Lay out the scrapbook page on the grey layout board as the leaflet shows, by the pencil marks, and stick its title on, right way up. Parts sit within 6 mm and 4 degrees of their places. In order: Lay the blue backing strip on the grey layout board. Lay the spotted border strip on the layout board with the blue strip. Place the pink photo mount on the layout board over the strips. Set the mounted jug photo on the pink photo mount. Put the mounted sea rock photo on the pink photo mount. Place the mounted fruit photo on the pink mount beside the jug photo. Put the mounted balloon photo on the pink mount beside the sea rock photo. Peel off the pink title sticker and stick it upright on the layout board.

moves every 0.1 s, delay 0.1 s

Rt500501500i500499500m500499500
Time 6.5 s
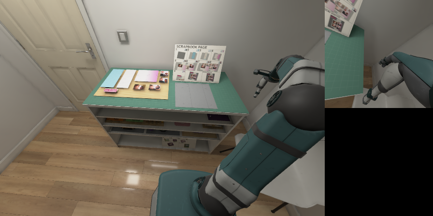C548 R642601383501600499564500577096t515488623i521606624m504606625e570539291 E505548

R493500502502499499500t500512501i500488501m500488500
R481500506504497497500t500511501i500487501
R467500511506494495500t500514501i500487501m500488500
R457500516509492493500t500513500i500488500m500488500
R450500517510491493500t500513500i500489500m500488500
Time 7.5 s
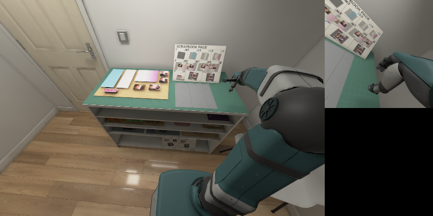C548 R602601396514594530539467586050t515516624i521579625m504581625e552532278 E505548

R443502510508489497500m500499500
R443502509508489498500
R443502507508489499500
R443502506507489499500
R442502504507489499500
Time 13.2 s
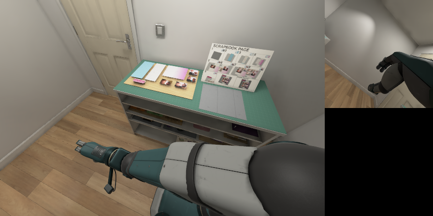C550 R431615304441574533435433536052t515513625i521580626m504580625e535531250 E529550

E653515
E645514
E626512
E598510
E563506
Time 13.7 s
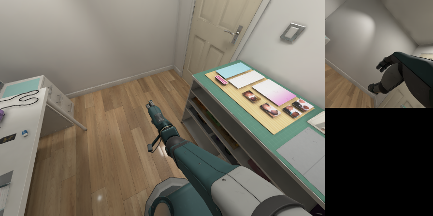C554 R490614333476574563473433569052t515513625i521580626m504580625e536530225 E568554

hold
hold
hold
hold
hold
hold
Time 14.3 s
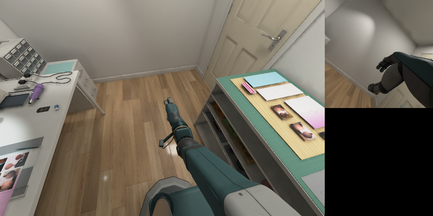C555 R506614333486574566485433573052t515513625i521580626m504580625e534530219 E577555

hold
B500500497
B501500490
B501500479
R501500500 B501500469
B502500460
B503500452
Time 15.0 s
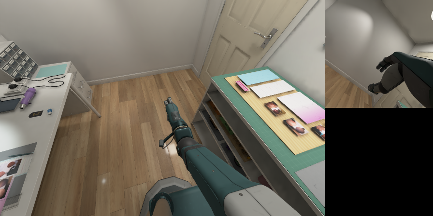C555 R506614333486574566485433573052t515513625i521580626m504580625e534530219 E577555

R501500500 B503500444
B503500437
B503500431
R501500500 B504500426
B504500422
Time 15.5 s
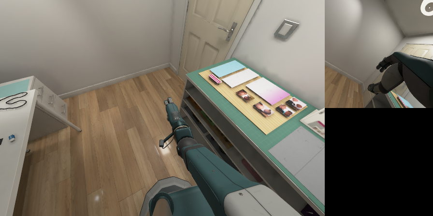C555 R506614333486574566485433573052t515513625i521580626m504580625e535530219 E577555

B504500419
B504500418
B504500418
B504500419
B504500421
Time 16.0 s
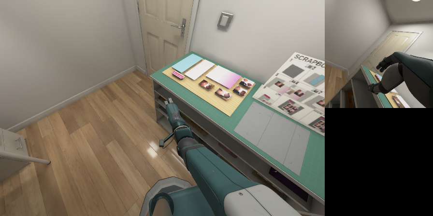C555 R506614333486574566485433573052t515513625i521580626m504580625e534530219 E577555

B504500424
B504500429
B504500435
B503500442
B502500449
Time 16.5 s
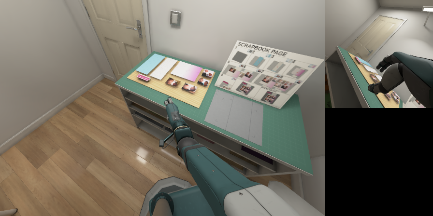C555 R506614333486574566485433573052t515513625i521580626m504580625e534530220 E577555

B502500457
B502500467
R500500500 B502500476
B501500486
R499500499 B499500493
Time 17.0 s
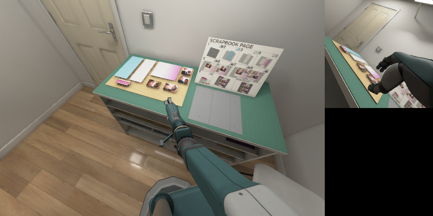C555 R506614333486574566485433573052t515513625i521580626m504580625e534530220 E577555

B494500492
B485500482
R500499500 B475501469
B467501457
R500500500 B459502448
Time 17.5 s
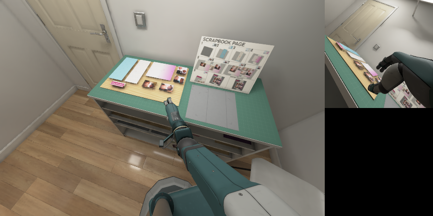C555 R506614333486574566485433573052t515513625i521580626m504580625e533530219 E577555

B452503439
R500500500 B446503431
B443504427
B442504423
B440504422
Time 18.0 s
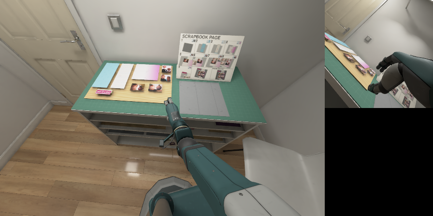C555 R506614333486574566485433573052t515513625i521580626m504580625e534530220 E577555

R500500500 B441504424
B443504427
B448504432
B454503440
B461502450
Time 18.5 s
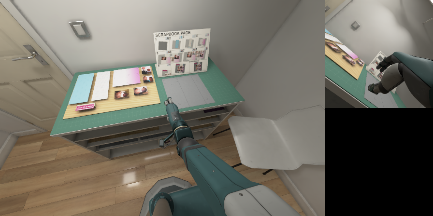C555 R506614333486574566485433573052t515513625i521580626m504580625e534530220 E577555

B468502459
R500500500 B476501469
R500500500 B486501483
R499500500 B494501494
B494501499
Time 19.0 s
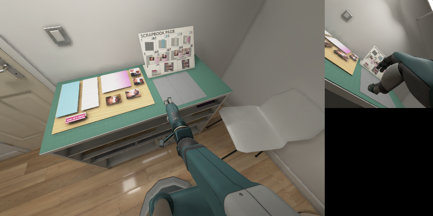C555 R506614333486574566485433572052t515513625i521580626m504580625e534530220 E577555

B487501502
B477501506
B468500510
B460500514
B453500515
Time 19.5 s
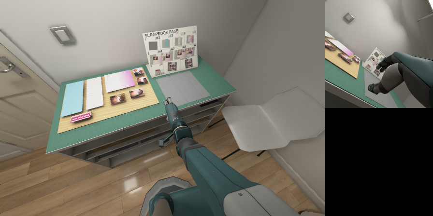C555 R505614333486574566485433573052t515513625i521580626m504580625e533530219 E577555

B446499517
B440499520
B435499519
B432498519
B430498521
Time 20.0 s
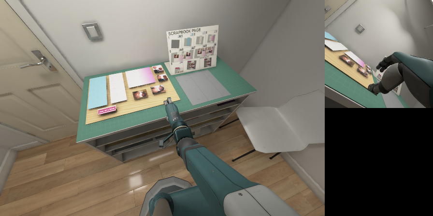C555 R506614333486574566485433573052t515513625i521580626m504580625e534530219 E577555

B429498519
B429498518
B430498518
B433498516
B437498515
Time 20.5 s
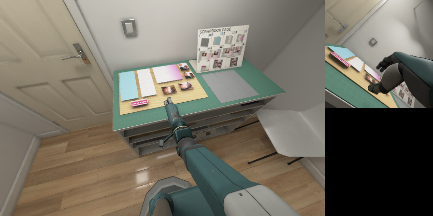C555 R506614333486574566485433573052t515513625i521580626m504580625e530530219 E577555

B441499513
B446499511
B453499510
B462499509
B470499506
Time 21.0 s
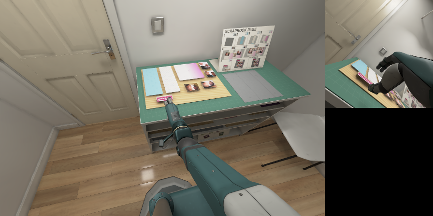C555 R506614333486574566485433572052t515513625i521580626m504580625e534530220 E577555

B478499504
B486499502
hold
hold
hold
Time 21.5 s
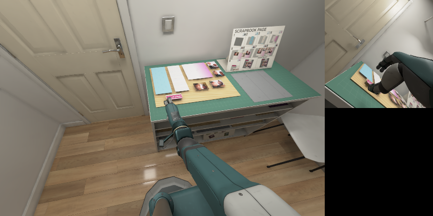C555 R506614333486574566485433572052t515513625i521580626m504580625e534530220 E577555

hold
R497501509500498493500 B500500500
R495503518499497487500
R493504523499496484500
R493503523500495483500
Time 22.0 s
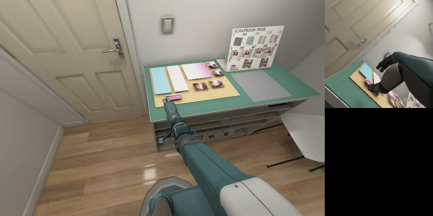C555 R505615337491576565477435572052t515513625i521580626m504580625e533531222 E577555

R493503524500494482500
R493504524499494482500
R493505524499494482500
R493505524500494483500
R492505524500493483500
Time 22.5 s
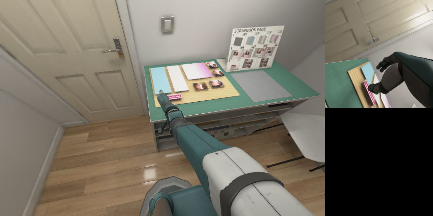C555 R502617350510576564450449569052t515513625i521580626m504580625e530534232 E577555

R492505524500493483500
R493506524500493483500
R493507523500493483500
R492507523500492483500
R492507523500492483500
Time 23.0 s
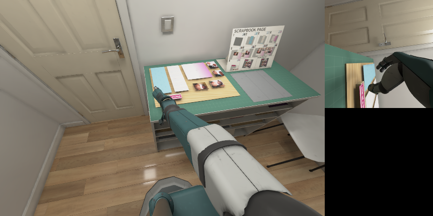C555 R499621365527570566426471561052t515513625i521580626m504580625e526541245 E577555

R493509524500492483500
R494510524500492484500
R493512523500492484500
R493514522500491484500
R494517520500492486500
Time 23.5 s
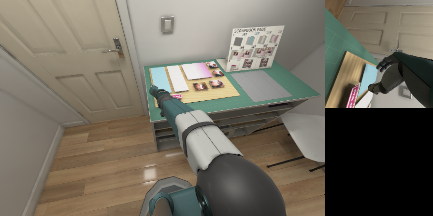C555 R495626378537560571412497548052t515513625i521580626m504580625e523549256 E577555

R496519517500494489500
R497517509500496494500
R498513503
R499509500
R500508500
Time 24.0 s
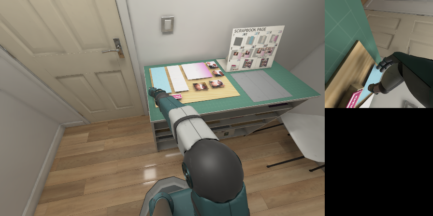C555 R494634384539555574409510541052t515513625i521580626m504580625e521555262 E577555

R500507503501501502500
R499504506503502505500
R499504508505504508500
R500505509507505510500
R500503510505503508500
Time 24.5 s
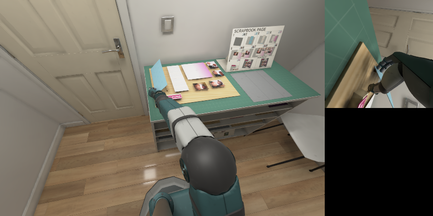C555 R493637387537555575411499545052t515513625i521581626m504580625e520559264 E577555

R499501511502502504500
R499500510501501502500i500499499
R500499506501501502500
R501498503501501503500
R501497502502501503500
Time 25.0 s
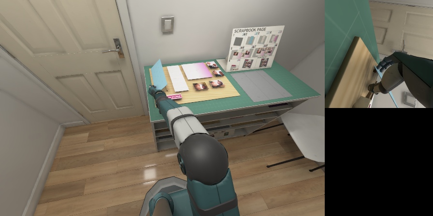C555 R493637391536555576413491548052t515513625i521581625m504580625e520561267 E577555

R501497501502502504500
R501497501502502505500i501499501
R501496501502502506500
R501495501502503507500i500500501
R502493501503504510500
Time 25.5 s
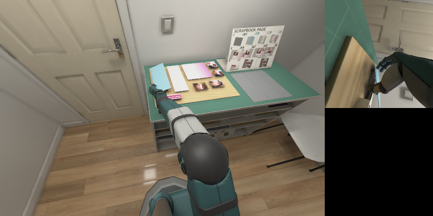C555 R493635392533555576416481550052t515513625i522580626m504580625e520561267 E577555

R502492501504504514500
R502491501504505516500
R503491502504505517500
R503491502504504517500
R503492501504504518500
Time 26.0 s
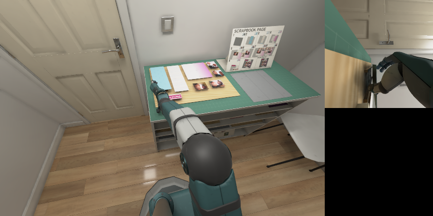C555 R494631393524558578429456555052t515513625i521580626m504580625e522561266 E577555

R504492501504504518500
R505493501503503518500
R505494501502503518500
R505494501502503518500
R505495501502502518500
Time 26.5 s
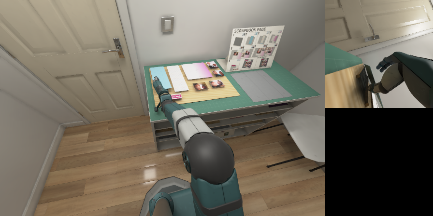C555 R495627393509559580452432556052t515513625i521580626m504580625e523561267 E577555

R505496501502502518500
R505497502502502519500
R506497502501501519500
R506498501501501518500
R505498501500501516500
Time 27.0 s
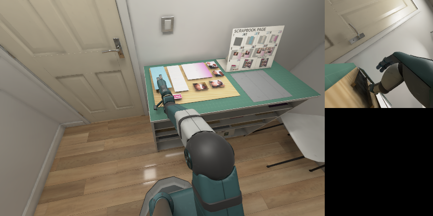C555 R497625394491558581480419555052t515513625i521580626m504580625e525563269 E577555

R503499501500500510500
hold
hold
hold
R500499499501500500500t500505500i500494500m500495500
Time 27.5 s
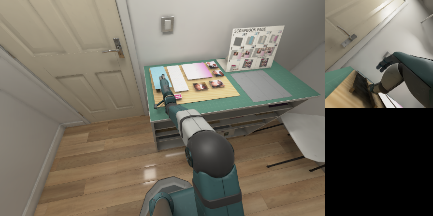C555 R498625394485556581490417555052t515513625i521580626m504580625e525563269 E577555

R500499499502500500500
R500498499t500505500m500495500
R500498499502500500500t500505500i500494500m500495500
Rt500504500i500493500m500495500
R500499500502500500500t500505500i500493500m500495500
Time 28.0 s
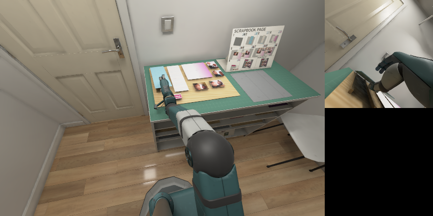C555 R498624394485553583490415552039t515519625i521573626m504574625e525563269 E577555

R500498500502500501500t500505500i500493500m500495500
R500498499502500501500t500505500i500493500m500495500
R501498499t500505500i500493500m500495500
R500498499502500500500t500506499i500493499m500495500
Rt500506499i500493499m500495500
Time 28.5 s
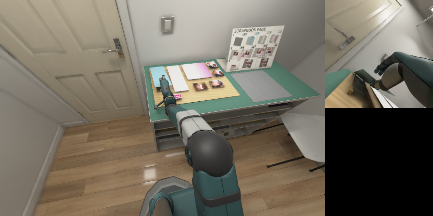C555 R498623394484550585491414550021t515526625i521561626m504565625e525564270 E577555

R500499500502500500500t500505500i500494500m500495500
Rt500504500i500495500m500495500
R501498500502500501500t500504500i500495500m500495500
R500498499502500501500t500505500i500495500m500495500
R500499499502500500500t500505500m500495500
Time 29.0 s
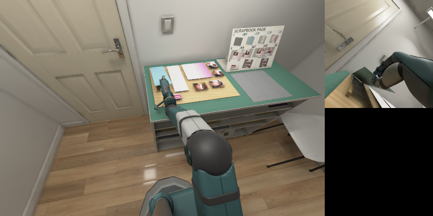C555 R498622394484548586492412547009t516532624i521553626m504558625e525564270 E577555

R500499500502500500500t499505500m500495500
R500499500t499505500m500495500
R500499500501500500500t500501500i500497499m500500499
Rt501507497i499492497m500499498
Rt502514495i499487495m500497498
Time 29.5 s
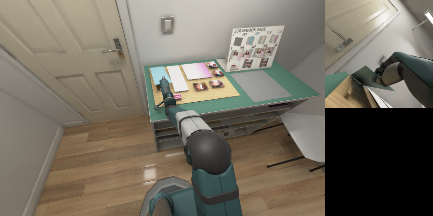C555 R498622394484545588492411545000t515536625i521550626m504553624e525565271 E577555

Rt502520492i498486494m500495498
R500498499t502518493
R500489498503500501500t502519493i498486494m500495498
R501478496505500501500t504519493
R502470487507500501500
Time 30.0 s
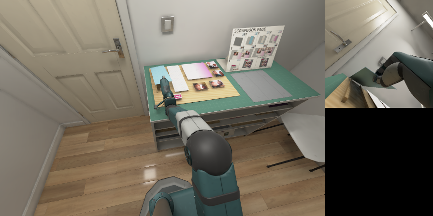C555 R498619393483543589492410542000t514538624i520548625m504551624e525565270 E577555

R504467476508500501500i498488494
R505469467507500502500
R505474462506500502500
R506479458505500501500i495492496
R506482457504500500500
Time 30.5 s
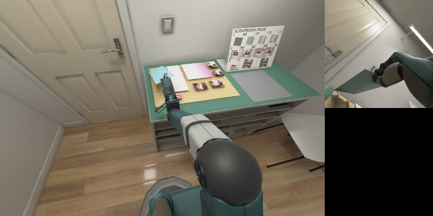C555 R501602376482531594494405530000t514537624i523545624m504552625e527550258 E577555

R506484455504500501500
R506487455503499501500t506519493i500487495m501494497
R506489456503500501500
R506490458
R505492465502500500500
